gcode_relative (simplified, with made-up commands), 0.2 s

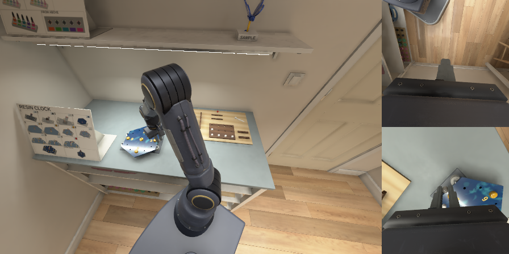R 426 -306 81, 0 -1 -100, 21 98 -1, 13. L 171 380 251, 1 0 -100, -48 88 0, 0. Base. Head -54 49. Camera 18 -63 686, 39 -53 -75, -81 -59 0

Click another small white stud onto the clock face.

T1 G91 G1 X21.5 Y29.5 Z-2.5 A-0.2 B0.2 C5.6 S0.0
